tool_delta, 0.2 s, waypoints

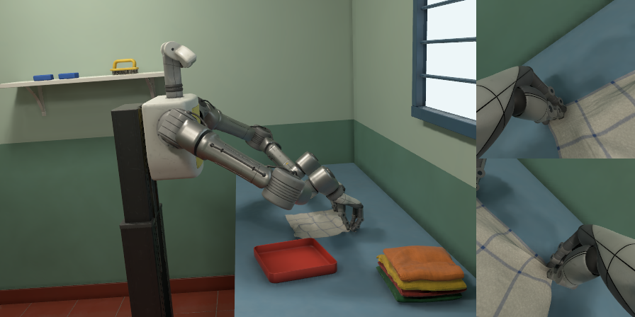R 373 663 1654, 0 100 0, 97 0 23, 0, tips 18 46 133, 25 59 135, 6 58 135, -11 54 131. L 365 666 1876, 0 100 0, -99 0 -14, 0, tips 18 -50 135, 27 -56 136, 6 -53 134, -11 -51 132. Base. Camera 1482, -2 22 98, 100 7 0

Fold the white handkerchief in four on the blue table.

R500500500500500500500t501515494i498490496m500496499r500501500 L499497501500500500501t502482493i496513495m500504498r500500500 B500500500
